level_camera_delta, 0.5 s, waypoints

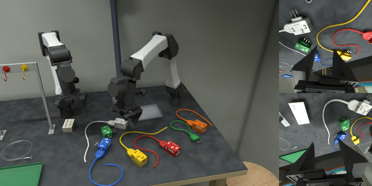R -288 563 860, 20 95 -25, 97 -15 20, 75. L -45 615 836, -14 97 -18, 77 -1 -64, 52. Camera 704, -1 49 87, 100 1 0

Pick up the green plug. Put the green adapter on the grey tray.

R548521487501411520500 L625492493497447501500
